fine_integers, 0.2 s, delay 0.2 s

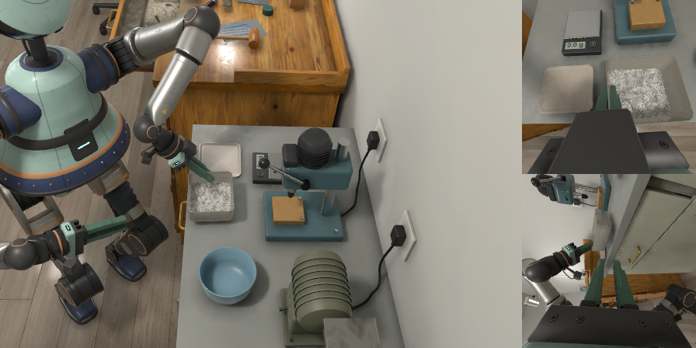R 393 -74 55, 21 95 -22, -3 -21 -98, 16. L 430 185 58, 41 48 -77, 74 -67 -1, 3. Camera 1090 -424 1075, -42 52 -74, 73 68 7
39253,-7423,5534,-17825,1819,-1656,1643,43003,18477,5758,-24843,-11000,-8768,272

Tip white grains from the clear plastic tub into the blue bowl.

39222,-7433,5547,-17825,1815,-1661,1643,45896,17161,12268,-26407,-7080,-7885,0
